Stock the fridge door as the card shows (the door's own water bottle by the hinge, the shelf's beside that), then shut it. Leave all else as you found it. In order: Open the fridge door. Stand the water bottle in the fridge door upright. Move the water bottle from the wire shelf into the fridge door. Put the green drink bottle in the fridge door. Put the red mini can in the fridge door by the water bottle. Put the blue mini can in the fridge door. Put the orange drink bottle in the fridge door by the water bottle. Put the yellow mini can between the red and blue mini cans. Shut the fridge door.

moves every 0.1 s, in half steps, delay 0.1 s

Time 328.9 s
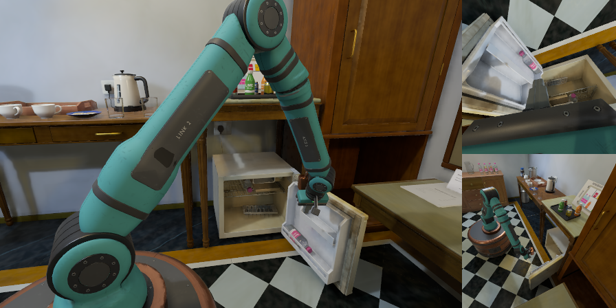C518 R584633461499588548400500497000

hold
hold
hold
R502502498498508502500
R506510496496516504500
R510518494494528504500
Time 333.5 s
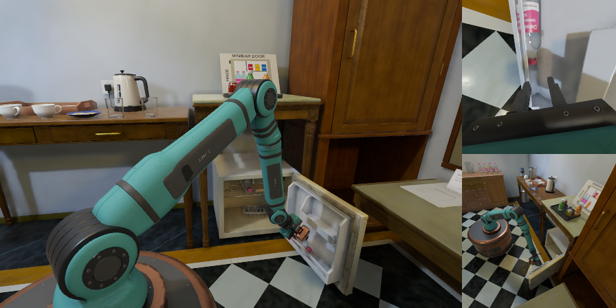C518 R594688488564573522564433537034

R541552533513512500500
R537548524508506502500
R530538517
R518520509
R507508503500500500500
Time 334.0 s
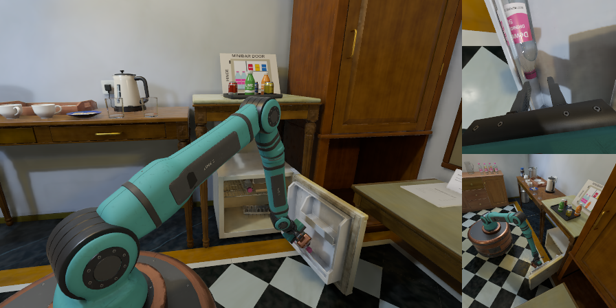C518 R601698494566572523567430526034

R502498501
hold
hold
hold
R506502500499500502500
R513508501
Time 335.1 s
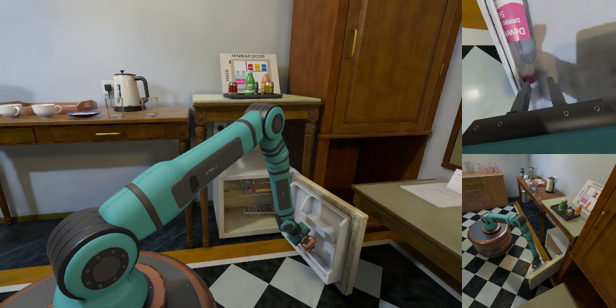C518 R607705495562576522570434527034

R515518506497500507500
R516512504498500499500
R518508505501500492500
R519502505504500484500
R519496507507500481500
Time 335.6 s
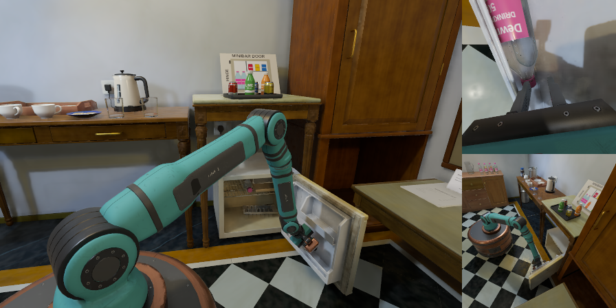C518 R611707496563575521570434528034

R517494507507500481500
R515492506506500485500
R509492504504500491500
R504492501
R497494497499500502500
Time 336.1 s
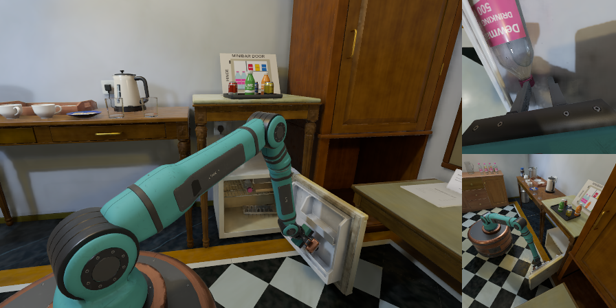C518 R614706497569568524563427525034

R493496495496500509500
R488500493493500519500
R485506494490500526500
R487508495490500526500
R490506498493500523500
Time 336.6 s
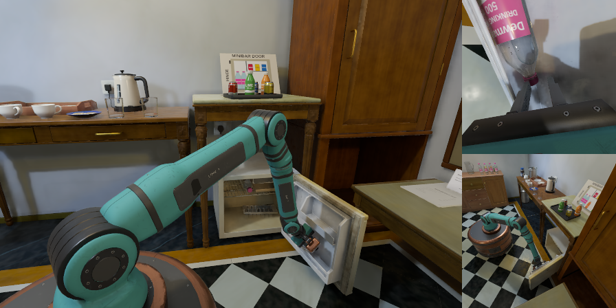C518 R612707496561576521571436528034

R494502500496500516500
hold
hold
R498498499
hold
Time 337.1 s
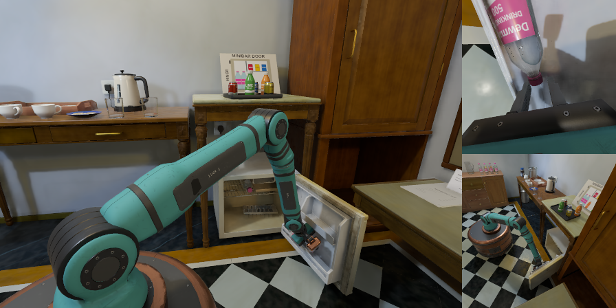C518 R611708496554582519577443530034

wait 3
R501496498
hold
hold
R499500497499500504500
R499504497497500507500
R499508497496500511500
R497508501496500511500
R499508502496500509500
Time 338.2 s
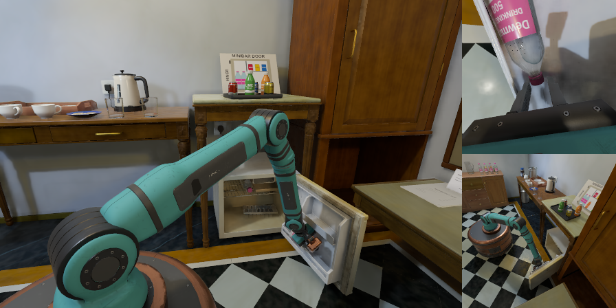C518 R611710496550585517579447531034

R501508503500500506500
R504510501500500504500
R504510501
R504510501
R504510501
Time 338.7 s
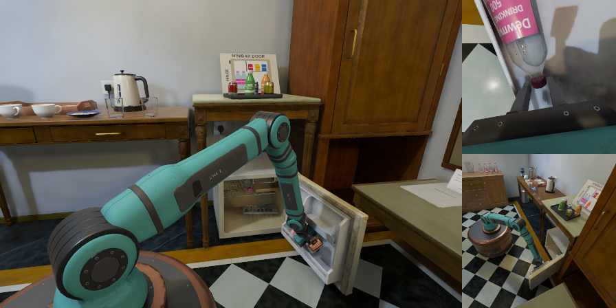C518 R612712497546587516581451531034

R504512501
R504510501
R504508500
R504504500
R502500501
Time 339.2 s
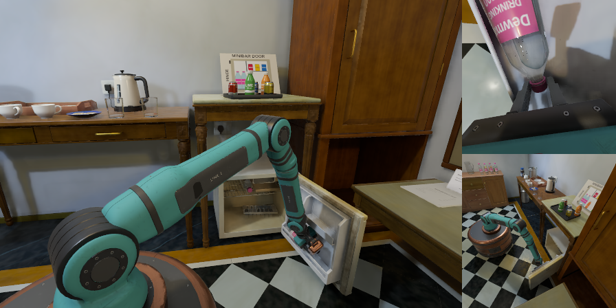C518 R613715497546587516581451531034

hold
hold
R498498499500500500494
hold
R498498499500500500494
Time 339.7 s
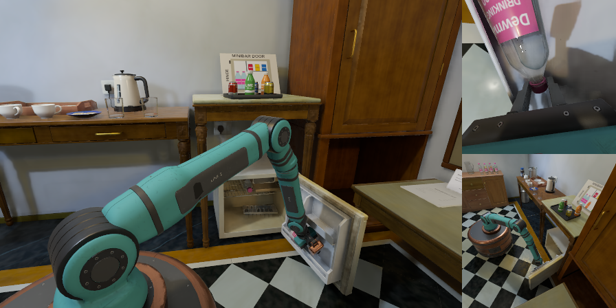C518 R613715497546587516581451531030

hold
R500498500500500500494
hold
hold
hold
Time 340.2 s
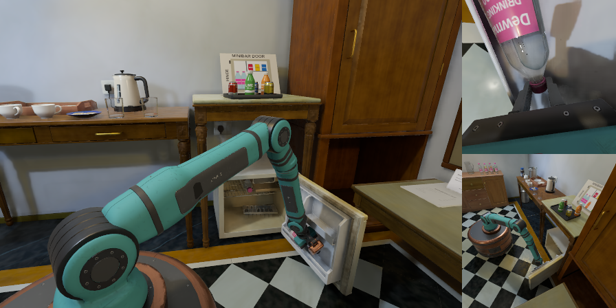C518 R613715497546587516581451532030

R499492497498502495500
R499488497495504492500
R500478496493506484500
R500472494492506477500
R499468491493506469500
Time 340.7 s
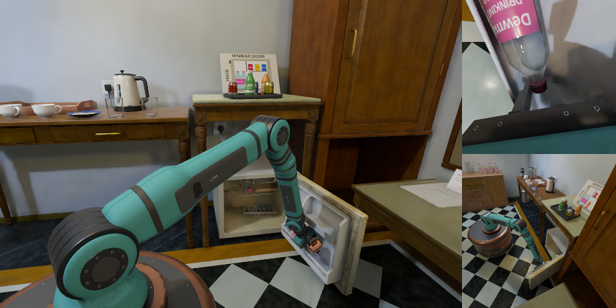C518 R613714497551585513579448532030

R499466491496506462500
R496464494499504456500
R495462496498504454500
R491458496499504453500
R487454494498504454500
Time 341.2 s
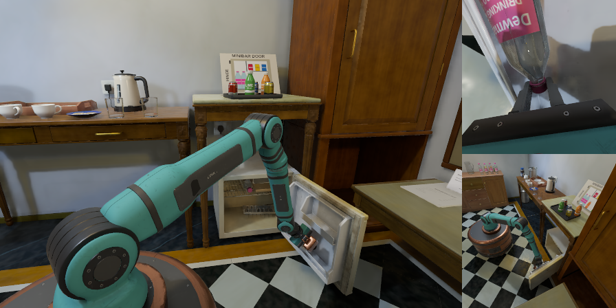C518 R612707495574567509562428531030

R481446493494506454500
R478440494494508455500
R470434495491510456500
R466432495488512459500
R462430498485514460500
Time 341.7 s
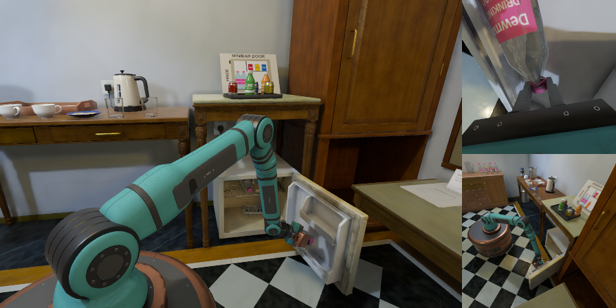C518 R608695493592539501536414535030

R458434502484516460500
R455440505482516461500
R455448507481516462500
R457452513478512464500
R462454519476508466500
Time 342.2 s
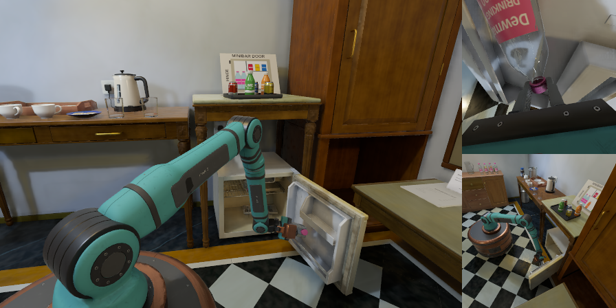C518 R598683494599510486516413546030

R470454525472502468500
R475456527470498471500
R480458533466494472500
R482458537467494474500
R486462540464492476500
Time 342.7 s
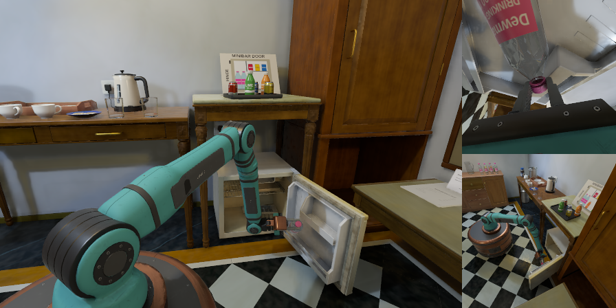C518 R592674500598485487497425566030

R487464541463490478500
R491468545464488480500
R493470550464486483500
R499476553463486490500
R505480556460484494500
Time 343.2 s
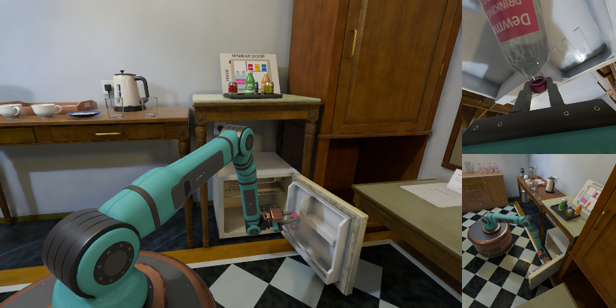C518 R590668509596471500484447583030

R512484560459484499500
R515488561461484501500
R516494560464486505500
R520500557466486510500
R522504554470488512500
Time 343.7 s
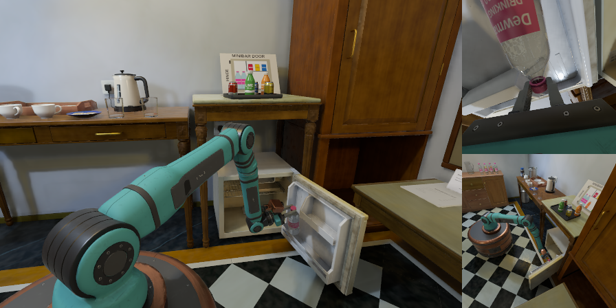C518 R592666523595475521473477593030

R525506551473490515500
R525508547474490515500
R522510543479492514500
R515512532484494510500
R507514523490496505500
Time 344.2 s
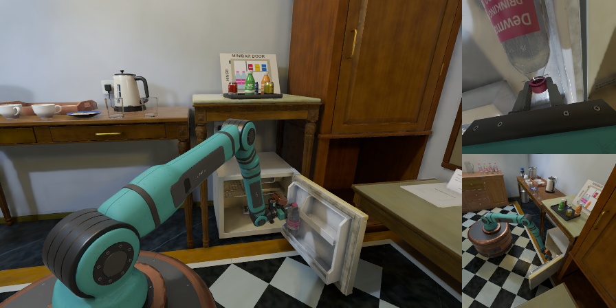C518 R597669533595490531468492594030

R502512513493498502500
R500508506
R499502502
hold
hold
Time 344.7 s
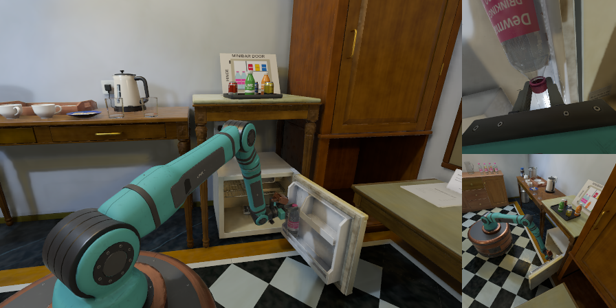C518 R598672536594495533467496594030

R500498500503500499510
R500498500501500498508
hold
R498498499500500500500
hold
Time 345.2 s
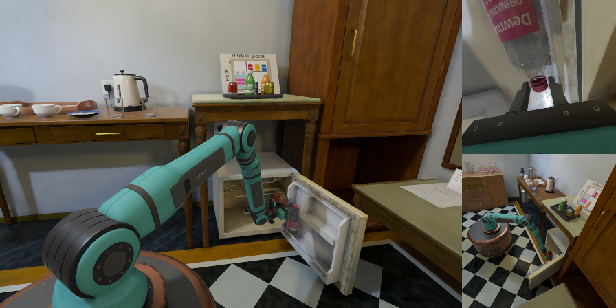C518 R598672537594494533467496594038

R489498494
R480498491
R464500481
R451500476500498500500
R439500470503494499500
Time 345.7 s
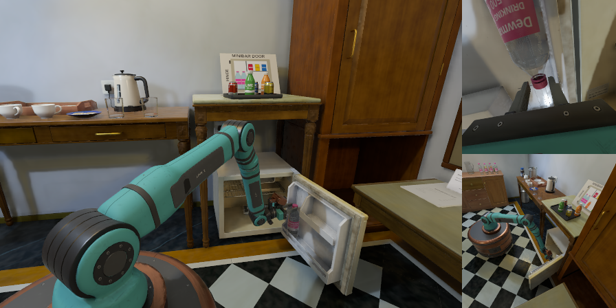C518 R594672535594494533467496594038

R434498470505490498500
R435496480510480497500
R441492497514472497500
R450490509519464497500
R457488519521460499500
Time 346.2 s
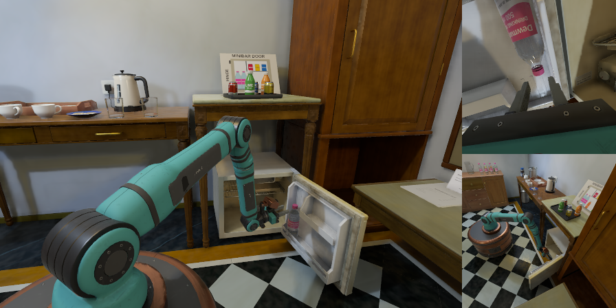C518 R581672530590491542457492590038

R460488523521458500500
R458488528519458500500
R459488529520456500500
R459488531519456503506
R457488530518456504500
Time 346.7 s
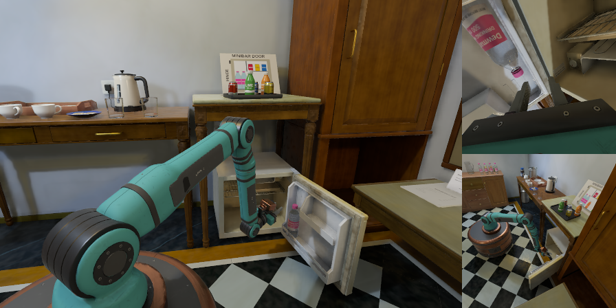C518 R572670536573483566432480570038

R453486531517456504500
R451488531515456503500
R450488529512454504500
R447488528512454505500
R445488529512454506500
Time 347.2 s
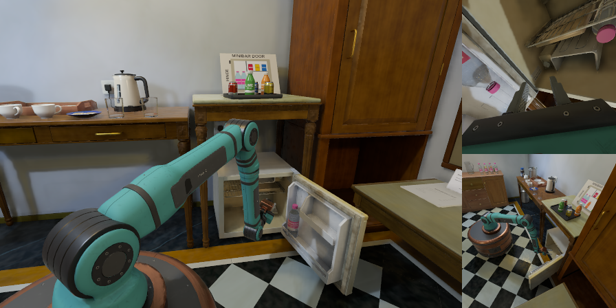C518 R560668543546475585413470538044

R439488531511454506500
R437488532508454506500
R434488536507454504500
R435488538505454503500
R438490551504460504500
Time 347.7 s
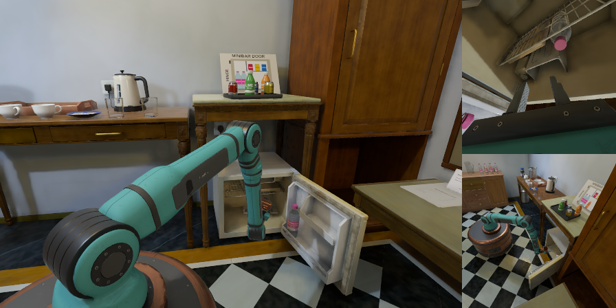C518 R547666550516470594407464504044

R445490563502466502500
R456494568502476502500
R472494561
R484496540500494500500
hold
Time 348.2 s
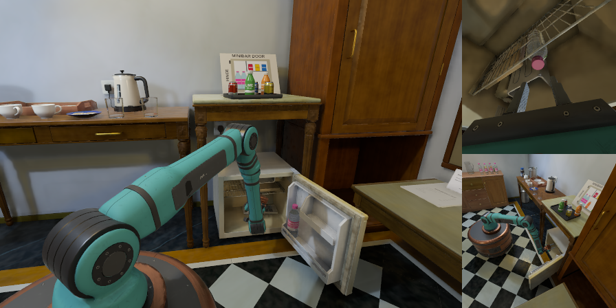C518 R537665564498469595409462485044

hold
hold
R498498510
R496498522
R492498535
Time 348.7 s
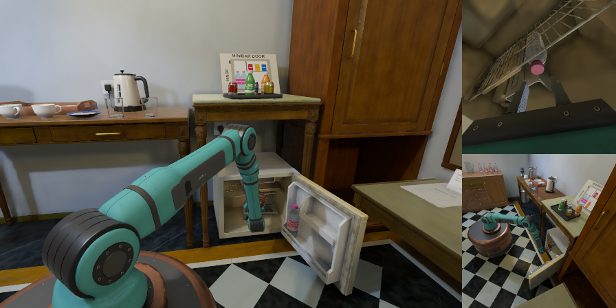C518 R536665566497469595409462485044

R491498541
R488498545502500498500
R491496543
R491496541
R494496535
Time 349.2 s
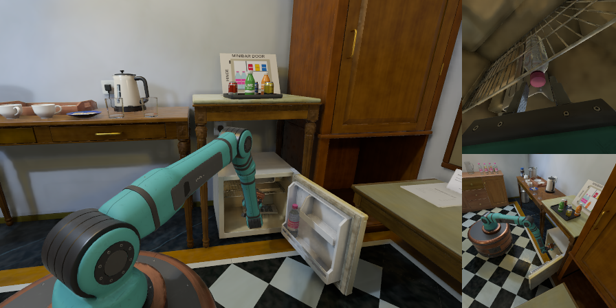C518 R534665576497468595408463484044

R495498530
R496498522
R498496514
hold
hold
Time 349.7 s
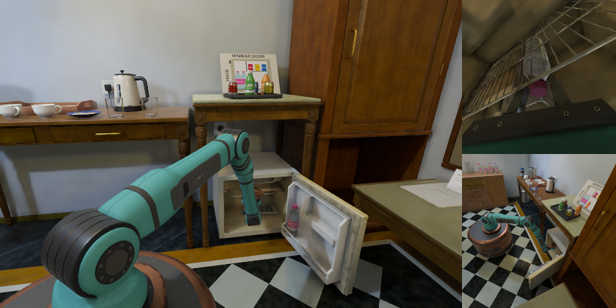C518 R533665580497468595408463484043

hold
R498498500500500502494
hold
R498498500500500502494
hold
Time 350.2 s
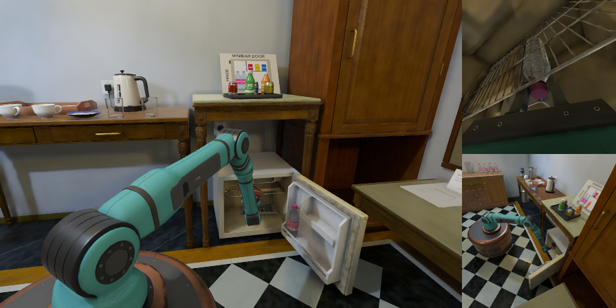C518 R533665581497468595408463485033

R500496498500500500494
hold
R500496498500500500494
hold
R500496500502500500494
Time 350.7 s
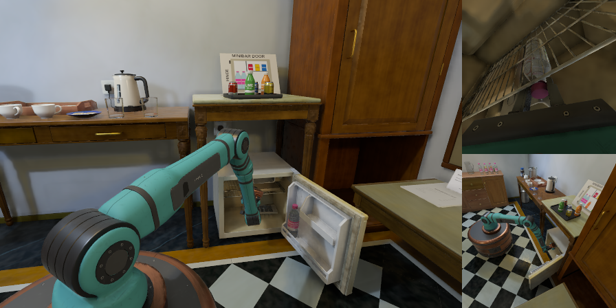C518 R533665581497469595409462485030

hold
hold
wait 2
R501492494
R502490486
R506486475
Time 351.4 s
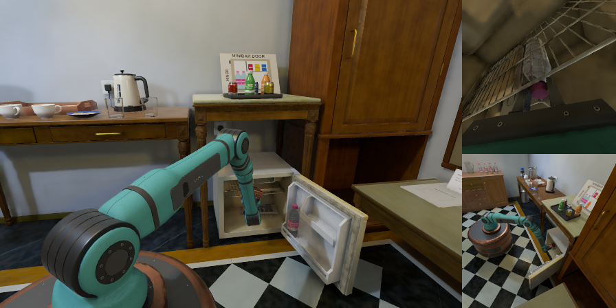C518 R533665581497468595409462485030

R508486465499500504500
R509490459500500512500
R507492457499500520500
R506492461497500530500
R506492464496500536500
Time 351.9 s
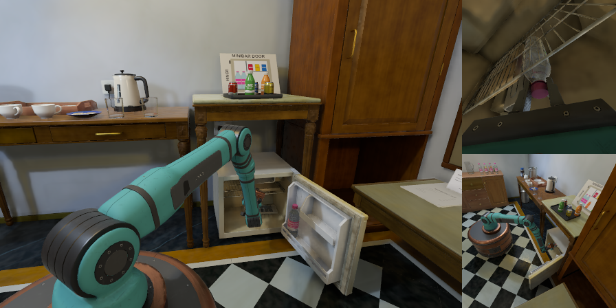C518 R535664573499470595411457486030

R505494466495500542500
R505496468497500544500
R507496471497500544500
R507496471495500544500
R507496471495500542500
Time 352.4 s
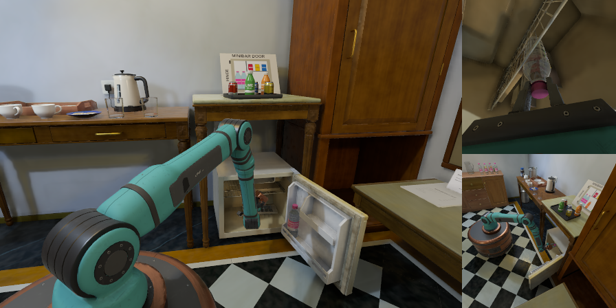C518 R536664566508475597428431488030

R505496468496500540500
R505498470496500536500
R504500472497500530500
R503502478499500518500
R503502484500500510500
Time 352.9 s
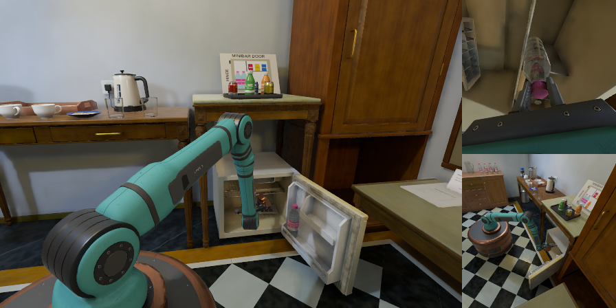C518 R537665559514484598453412492030

R501502492
R501500496500500502513
hold
hold
hold
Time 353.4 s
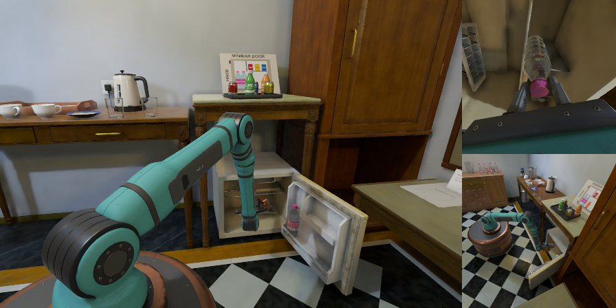C518 R538665558515484598455411492043

hold
hold
hold
hold
hold
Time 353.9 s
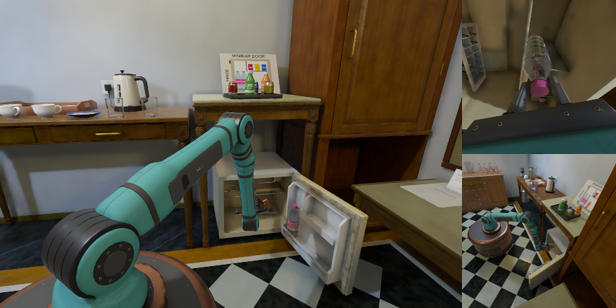C518 R538665557515484598455411492043

hold
R500496498504506501500
R502496498508514501500
R502496498514524502500
R502496498518532503500
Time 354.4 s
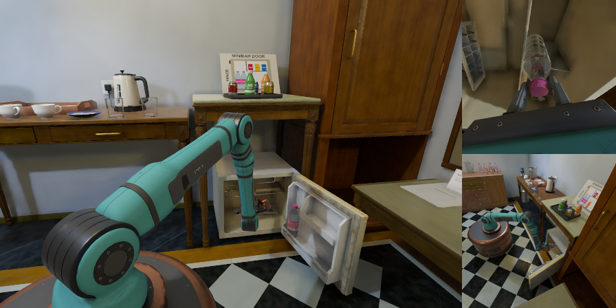C518 R538665557519482596455411492043

R500496498520536504500
R503496496520540504500
R503496494522540504500
R503494494522542504500
R501496494522540504500
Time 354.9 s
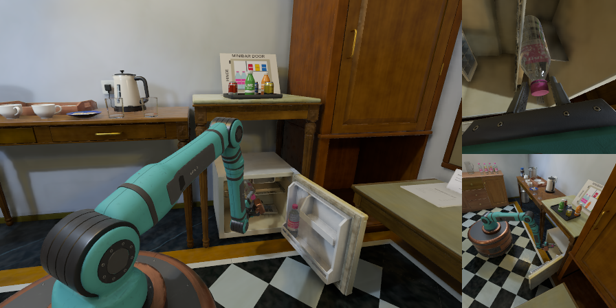C518 R539665557543471586456411492043

R501496494520538504500
R501496494518532503500
R499496494514526503500
R499496496508516502500
R500496498
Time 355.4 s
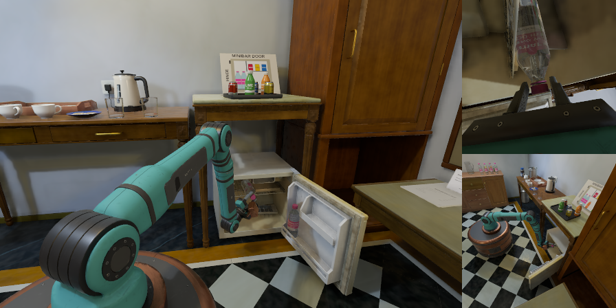C518 R539665556565461566456411491043

hold
hold
R500496498500500500494
hold
R500496500500500500494
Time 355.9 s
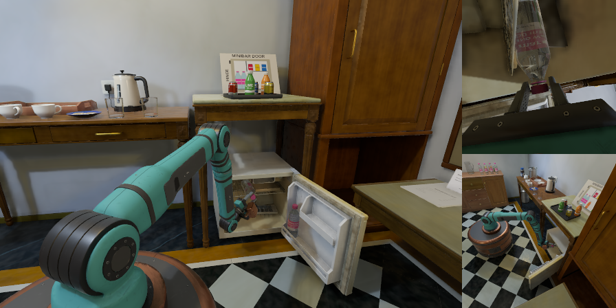C518 R539665556566461564456411491037

hold
R500496500502500500494
hold
R500498498500500500494
hold
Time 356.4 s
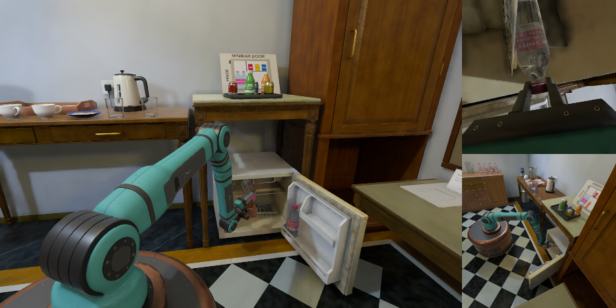C518 R539665556566461564456411491030

hold
R501492494
R503486486
R505478472498500500500
R508472459494500497500
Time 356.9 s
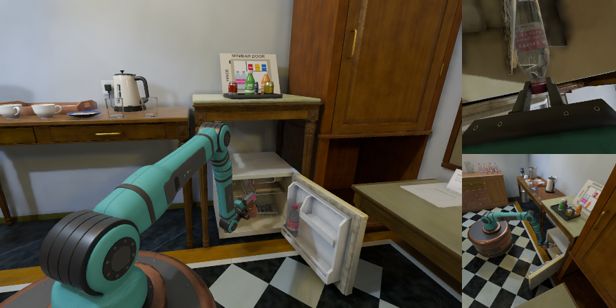C518 R539664554566462565456411493030

R512468439492500497500
R516464425490500497500
R520462413488502497500
R522462411486504497500
R524468414484508496500
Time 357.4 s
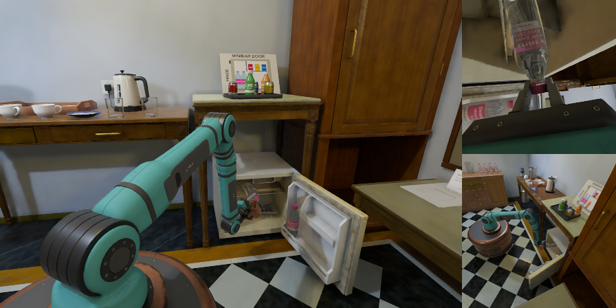C518 R542657538565468568453412503030

R529474422482514497500
R532484437479520497500
R536494447475528497500
R535498459474532498500
R533500466475532498500
